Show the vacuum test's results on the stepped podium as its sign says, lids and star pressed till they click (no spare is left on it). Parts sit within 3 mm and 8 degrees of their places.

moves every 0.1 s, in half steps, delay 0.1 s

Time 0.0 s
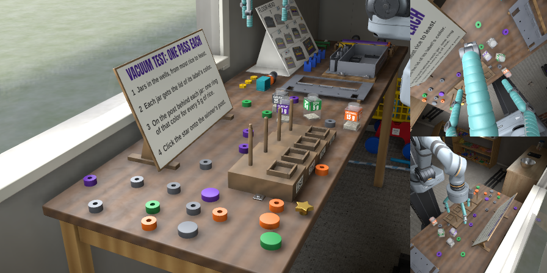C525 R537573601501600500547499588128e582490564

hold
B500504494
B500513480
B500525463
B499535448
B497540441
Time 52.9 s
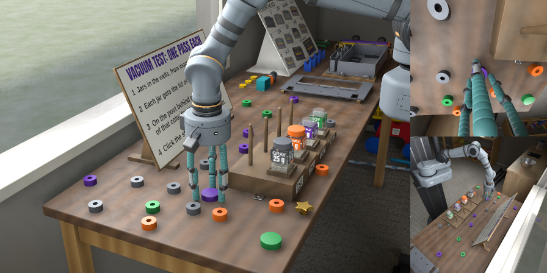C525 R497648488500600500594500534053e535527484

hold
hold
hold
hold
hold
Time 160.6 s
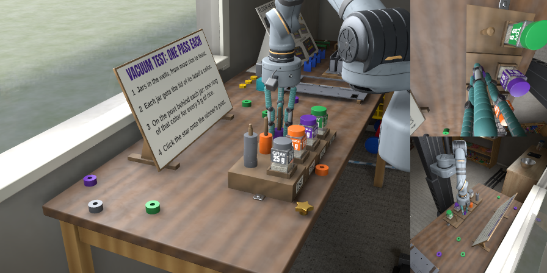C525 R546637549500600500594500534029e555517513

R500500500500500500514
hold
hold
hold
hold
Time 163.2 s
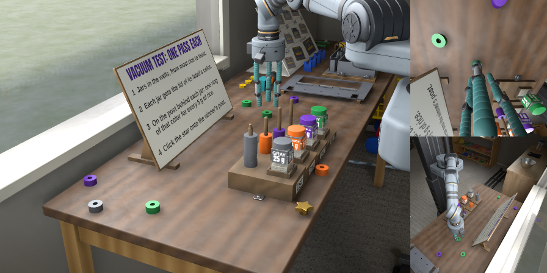C525 R545638608501600499594499533043e561546554

hold
R499500503501500502500
hold
hold
R500510500
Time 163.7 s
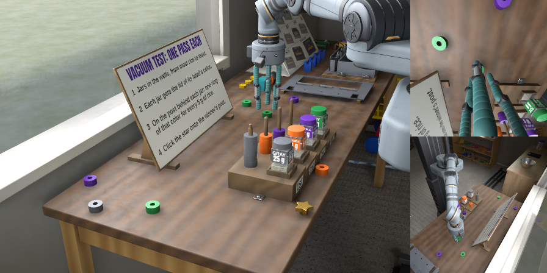C525 R545640609500600500594500533043e561548555

R500520500
R501526502
R501528502
R501524502
R500520500
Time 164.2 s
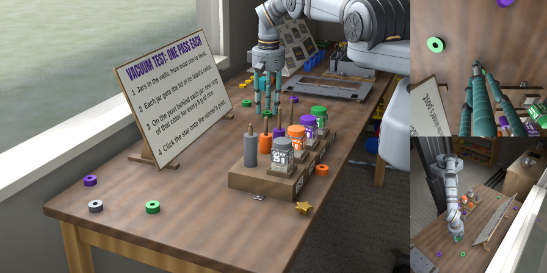C525 R545645609500600500594500533043e561552555

hold
hold
R500500500
R500500500500500500480
hold
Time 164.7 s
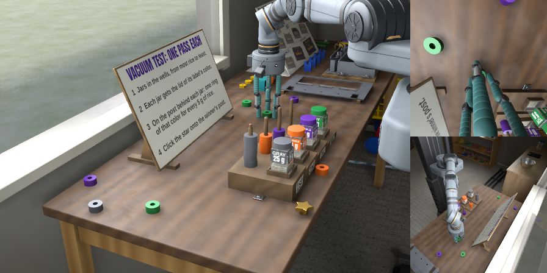C525 R545648609500600500594500533043e561554556

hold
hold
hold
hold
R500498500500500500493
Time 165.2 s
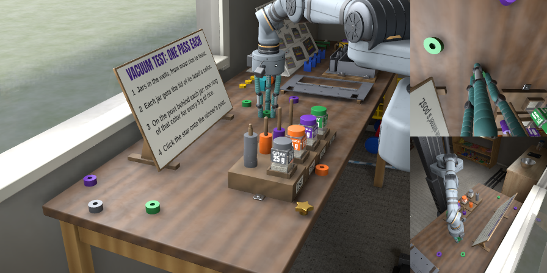C525 R545648609500600500594500533029e561554556

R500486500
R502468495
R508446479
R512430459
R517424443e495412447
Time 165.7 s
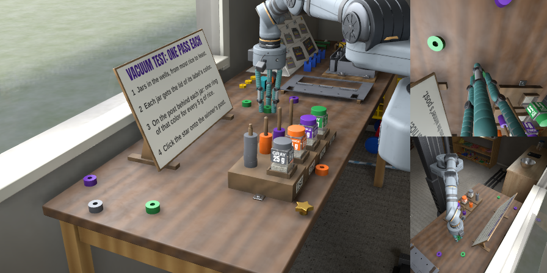C525 R546641607499600500594501533030e561546553

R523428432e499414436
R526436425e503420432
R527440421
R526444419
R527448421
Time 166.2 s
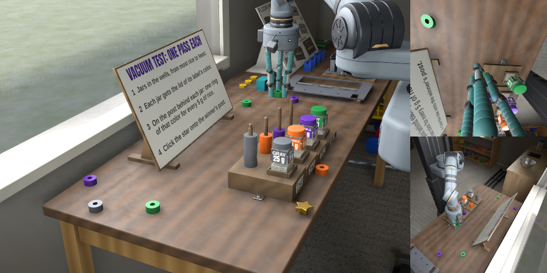C525 R551623589499600501594501533030e561523536

R525462426496500497504
R521478437
R514502460
R507518481
hold
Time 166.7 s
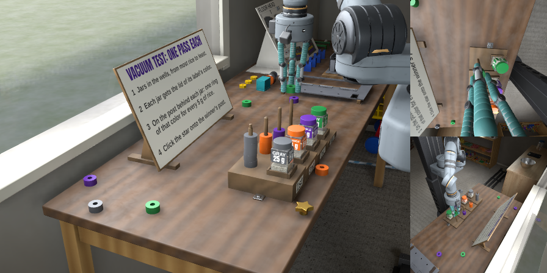C525 R557615572500600501594500533029e564511521

R500506500
hold
hold
R500510500
R500522500
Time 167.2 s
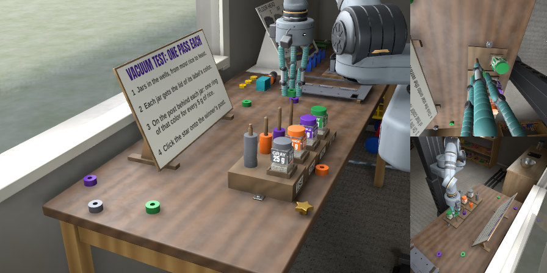C525 R557617571500600500594500533029e564511521

R500530500
R500536500
R500558500
R501578502
R501584502
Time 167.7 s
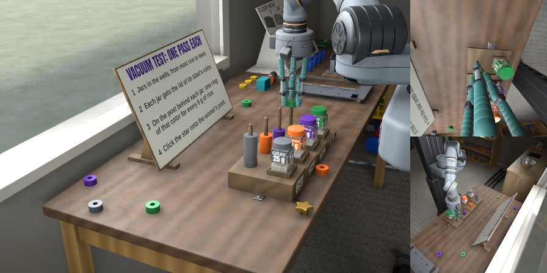C525 R557626571500600499594500533029e563517525

R501578502
R500554500
R500530500
R500510500
hold
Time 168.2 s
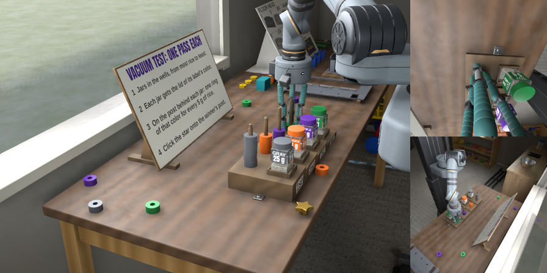C525 R557643572500600500594500534029e563528530

hold
R500500500500502500514
hold
hold
hold
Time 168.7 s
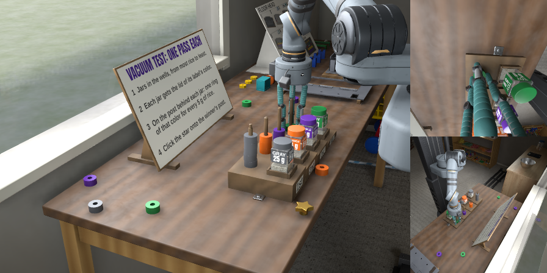C525 R557644571500600500594500533038e563528530

hold
hold
R500490500
R500474500
R499446498e501466479
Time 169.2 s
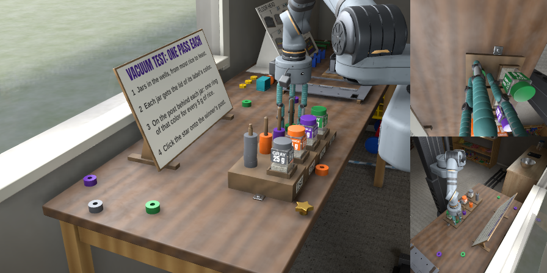C525 R557642572500600500594500533043e563527529

R501416497e503450465
R500398491500502500506e503436465
R499394483e503434459
R496410473500504500500e501442455
R495434456
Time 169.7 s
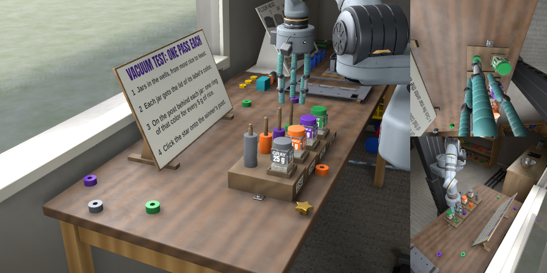C525 R557618569500600501595500532049e563513521

R492460433497504499500
R491486411497504499500
R491500398497504499500
R490504392499504498500
R490504392499504498500
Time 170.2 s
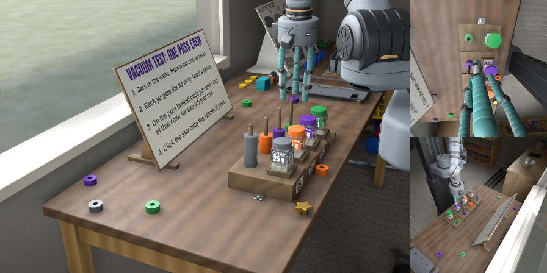C525 R555611548500600501596500528049e563502503

R490504392497504499500
R490502392497504499500
R489502392498504501500
R490504390498504501500
R490504392497504499500
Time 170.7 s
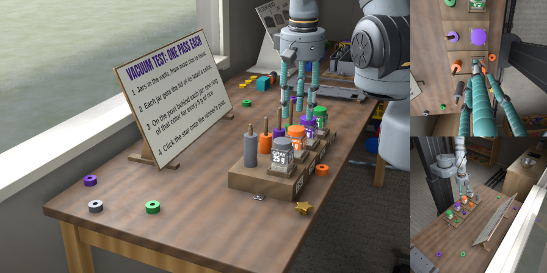C525 R552612518499600501597500524049e563494482

R490504392497504499500
R489504392499504498500
R490508392499504498500e505494431
R491514393497504499500e512502432
R491532402498504501500e505514451
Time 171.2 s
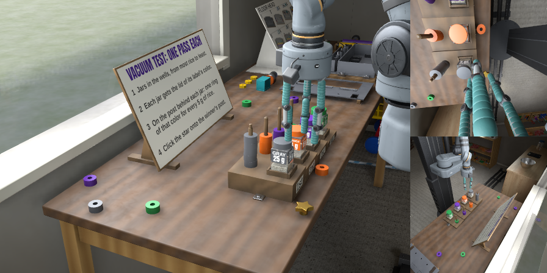C525 R549614489500600501598500521049e564489462

R491556416498504501500e486528480
R493578435497504499500e468544507
R495590456500504500500e460562519
R497584475e467566524
R499562489e475552523
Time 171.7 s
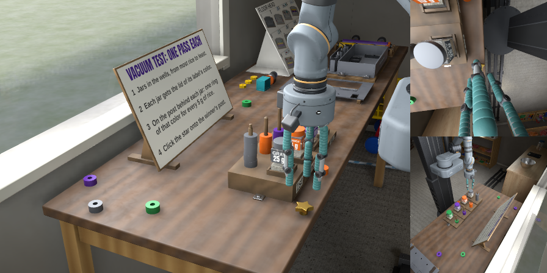C525 R548633470500600500599500517049e559499458

R499536498
R498516501
R500502500500500500500
hold
hold
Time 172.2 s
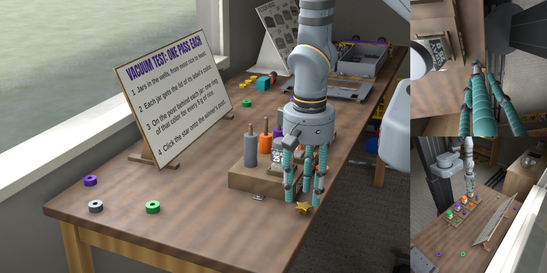C525 R548640470500600500599500517049e555507462

hold
R500514500e478510519
R500528500e470522530
R498534501
R500530500
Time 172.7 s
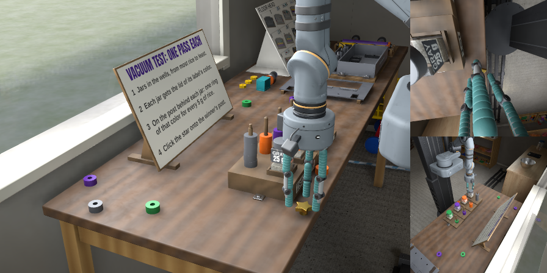C525 R548644470500600500599500517049e552509465

R502516499
hold
hold
R498498501500500500477
hold
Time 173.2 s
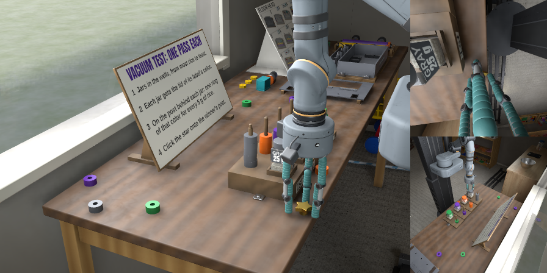C525 R548647470500600500599500517049e550513467

R500500500
hold
hold
hold
hold
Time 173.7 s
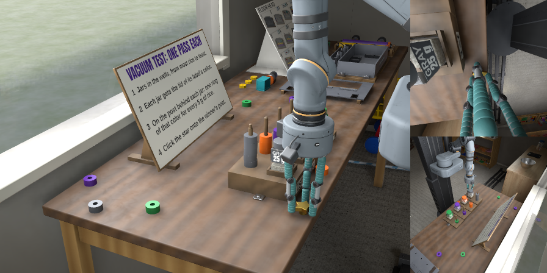C525 R548646470500600500599500517035e550513467

hold
R500498500
R500484500
R500466500
R497438504500504500500
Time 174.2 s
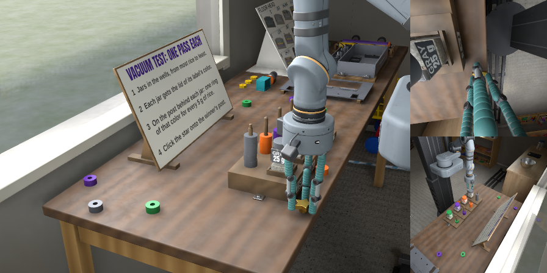C525 R548644470500600500599500517035e551512466

R494414510500508500500e540430459
R486404518499510498500e548428448
R480406527499512498500
R469414541498512501500
R458424556498512501500
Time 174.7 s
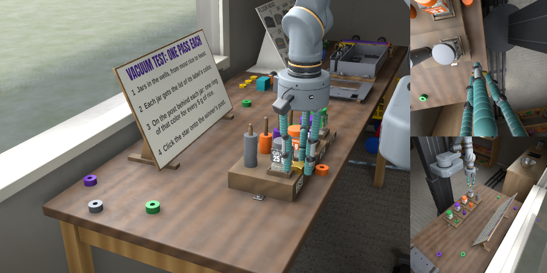C525 R544621474500600501600500509035e561495456

R451438565499512498500
R448452571500510500500
R442460579500510500500
R441466581500510500500
R446476577501510502500
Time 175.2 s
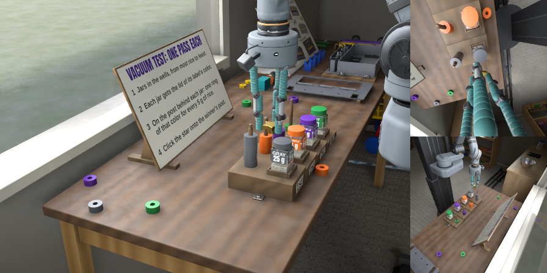C525 R531606493501600500600499498035e558491459

R450486568501508502500
R468500544
R484510521501502502500
R494510505
R500504500501500502500
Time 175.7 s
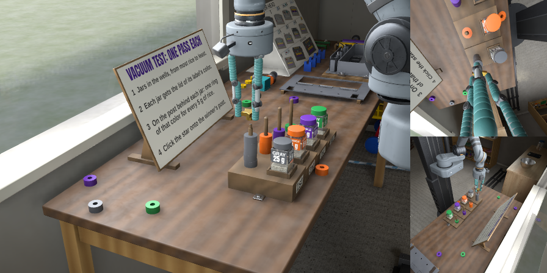C525 R521605505501600500600499493035e551494469

hold
hold
R503508501500504500500
R504514503500506500500
R504516503
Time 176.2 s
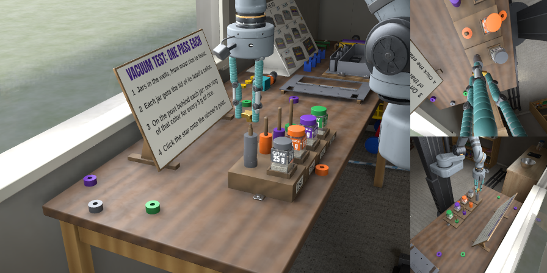C525 R522606505500600500600500492035e551495469

R501514502
R500510500
hold
hold
hold
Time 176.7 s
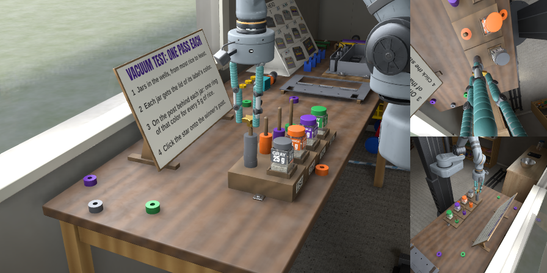C525 R522609506500600500600500491035e550496470

R500504500
R500510500
R501514502
R501514502
R501516502
R501522502
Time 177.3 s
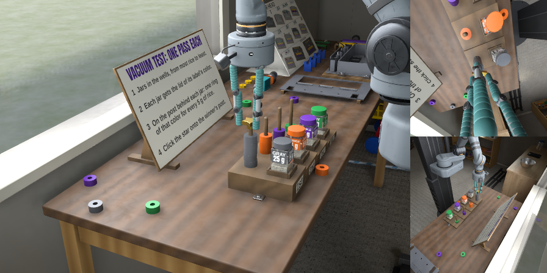C525 R522610505500600500600500491035e550497471

hold
hold
R501512502
R501502502500502500514
hold
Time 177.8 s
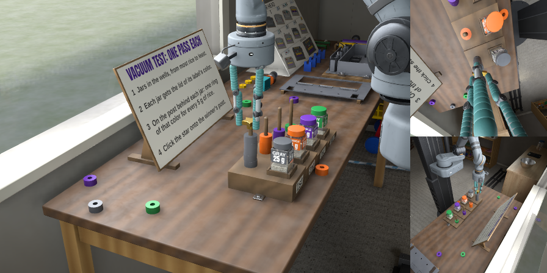C525 R522610505500600500600500491035e549497471

R501500502
hold
hold
hold
R500498500
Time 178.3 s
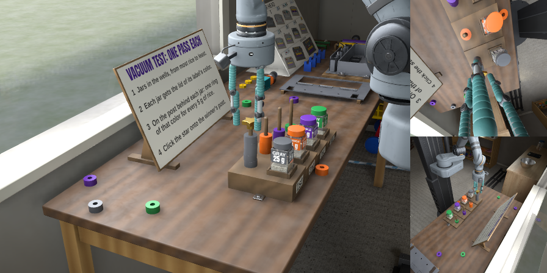C525 R522610506500600500600500490049e550497471

R500484500
R500468500500496500500
R499452498500486500500
R499444498500476500540
R499440498500470500540
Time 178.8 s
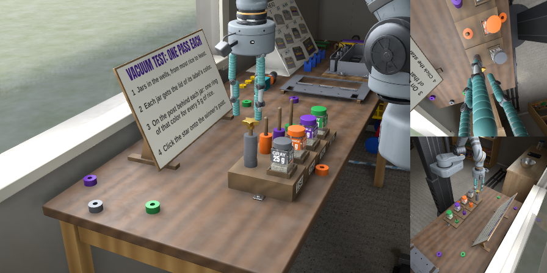C525 R522602506500600501600500497049e552494468

R499442498499466498540
R499444498497466499540
R500448500498466501540
R499454498500474500540
R499464498499482498537
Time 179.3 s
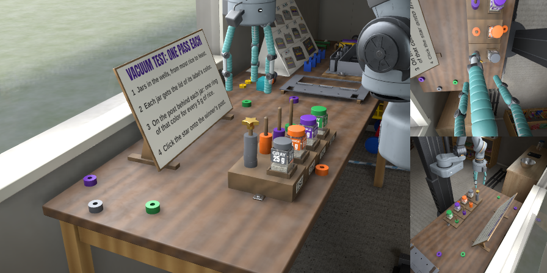C525 R522587505499600500596501528087e556488463

R499480498
R498494501500498500500
hold
hold
hold
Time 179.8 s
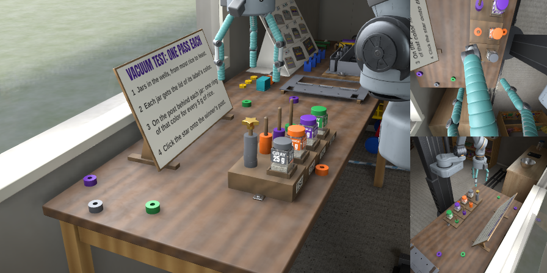C525 R522583505500600500594500533120e557487462

hold
hold
hold
hold
hold
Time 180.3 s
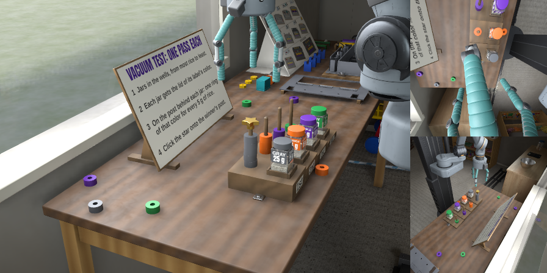C525 R522583505500600500594500533120e557487462

hold
hold
hold
hold
hold
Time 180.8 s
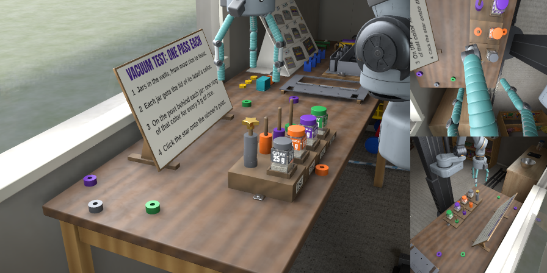C525 R522583505500600500594500533120e557487462

done
